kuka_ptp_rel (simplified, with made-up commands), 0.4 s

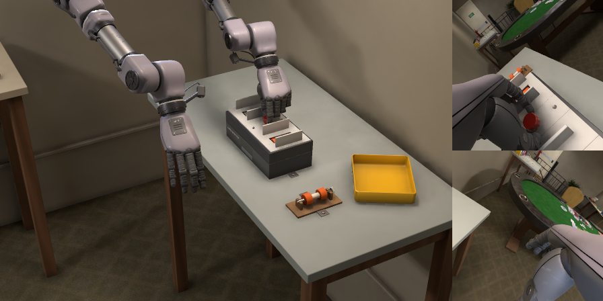R joints 41 -18 26 147 35 -151, 621 44 166, 0 0 -100, 100 0 0, 96, tips 15 -12 123, 26 105 124, 5 106 125, -16 106 122, -40 102 103. L joints -15 12 90 14 -39 -4, 375 344 104, -1 0 -100, -100 4 1, 18, tips 15 -23 124, 22 -70 126, 5 -43 74, -11 -40 66, -27 -38 59. Torso joints 761. Base. Camera 1946 -332 1124, -79 28 -55, 35 94 -2

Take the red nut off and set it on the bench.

R: PTP_REL {A1 -0.09, A2 0.02, A3 0.16, A4 0.06, A5 0.06, A6 -0.11}
L: PTP_REL {A1 9.47, A2 9.13, A3 -7.61, A4 37.17, A5 -21.28, A6 -57.38}
L: GRIP(18.5)
